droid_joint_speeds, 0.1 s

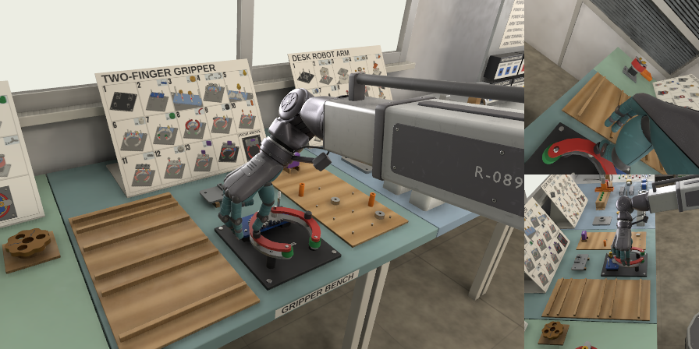R joints 0 80 92 38 -81 -95, 599 116 79, 0 0 -100, 2 100 0, 23, tips 15 29 121, 24 68 123, 6 67 123, -9 31 79, -18 32 70. Torso joints 637. Base. Camera 83 401 510, 75 -45 -48, -49 -87 5

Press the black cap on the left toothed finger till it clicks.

[0.00, -0.02, 0.000, 0.00, 0.02, -0.02, 0.73, 0.005, -0.008, 0.013, 0.000, 0.000, 0.000, 0.000, 0.000, 0.000, 0.000, 0.000, 0.000, 0.000, 0.000, 0.000, -0.001, 0.000, 0.000, 0.00]
